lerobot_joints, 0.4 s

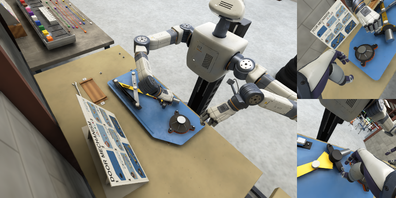R joints 90 10 -91 71 131 -92 -93, 466 45 76, -7 3 -100, -90 43 7, 14, tips 15 26 124, 15 67 125, 6 44 74, -10 40 66, -21 39 59. L joints 59 87 -39 131 90 -71 21, 421 299 162, 0 -1 -100, -91 42 0, 47, tips 15 -16 124, 24 -78 125, 6 -78 125, -10 -41 66, -21 -39 60. Torso joints 617. Base. Camera 946 420 826, -43 -47 -77, -78 62 6
{"right_j1.pos": 90.0, "right_j2.pos": 9.9, "right_j3.pos": -90.7, "right_j4.pos": 71.2, "right_j5.pos": 131.3, "right_j6.pos": -91.6, "right_j7.pos": -92.7, "right_grip.pos": 14, "right_thumb_x.pos": 15.0, "right_thumb_y.pos": 26.4, "right_thumb_z.pos": 124.4, "right_index_x.pos": 15.2, "right_index_y.pos": 66.8, "right_index_z.pos": 125.3, "right_middle_x.pos": 6.1, "right_middle_y.pos": 43.6, "right_middle_z.pos": 74.3, "right_ring_x.pos": -10.0, "right_ring_y.pos": 40.3, "right_ring_z.pos": 66.0, "right_little_x.pos": -21.1, "right_little_y.pos": 38.8, "right_little_z.pos": 59.3, "left_j1.pos": 59.4, "left_j2.pos": 86.7, "left_j3.pos": -39.3, "left_j4.pos": 131.4, "left_j5.pos": 89.7, "left_j6.pos": -71.2, "left_j7.pos": 21.0, "left_grip.pos": 48, "left_thumb_x.pos": 15.3, "left_thumb_y.pos": -16.1, "left_thumb_z.pos": 124.4, "left_index_x.pos": 23.9, "left_index_y.pos": -77.6, "left_index_z.pos": 125.3, "left_middle_x.pos": 6.3, "left_middle_y.pos": -77.6, "left_middle_z.pos": 125.3, "left_ring_x.pos": -9.8, "left_ring_y.pos": -40.6, "left_ring_z.pos": 65.8, "left_little_x.pos": -21.1, "left_little_y.pos": -38.8, "left_little_z.pos": 60.0, "t1.pos": 616.5, "forward.pos": 0.0, "left.pos": 0.0, "turn_left.pos": 0.0}

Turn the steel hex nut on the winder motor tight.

{"right_j1.pos": 88.9, "right_j2.pos": 7.8, "right_j3.pos": -90.9, "right_j4.pos": 68.6, "right_j5.pos": 130.1, "right_j6.pos": -94.7, "right_j7.pos": -97.4, "right_grip.pos": 14, "right_thumb_x.pos": 15.1, "right_thumb_y.pos": 26.2, "right_thumb_z.pos": 124.4, "right_index_x.pos": 14.6, "right_index_y.pos": 66.8, "right_index_z.pos": 125.3, "right_middle_x.pos": 5.7, "right_middle_y.pos": 43.8, "right_middle_z.pos": 73.4, "right_ring_x.pos": -10.1, "right_ring_y.pos": 40.1, "right_ring_z.pos": 65.7, "right_little_x.pos": -20.8, "right_little_y.pos": 38.8, "right_little_z.pos": 59.3, "left_j1.pos": 59.5, "left_j2.pos": 86.7, "left_j3.pos": -39.3, "left_j4.pos": 131.5, "left_j5.pos": 89.7, "left_j6.pos": -71.2, "left_j7.pos": 21.1, "left_grip.pos": 48, "left_thumb_x.pos": 15.4, "left_thumb_y.pos": -16.2, "left_thumb_z.pos": 124.4, "left_index_x.pos": 23.9, "left_index_y.pos": -77.5, "left_index_z.pos": 125.3, "left_middle_x.pos": 6.4, "left_middle_y.pos": -77.5, "left_middle_z.pos": 125.3, "left_ring_x.pos": -9.8, "left_ring_y.pos": -40.7, "left_ring_z.pos": 65.8, "left_little_x.pos": -20.9, "left_little_y.pos": -38.7, "left_little_z.pos": 60.0, "t1.pos": 616.5, "forward.pos": 0.0, "left.pos": 0.1, "turn_left.pos": 0.0}
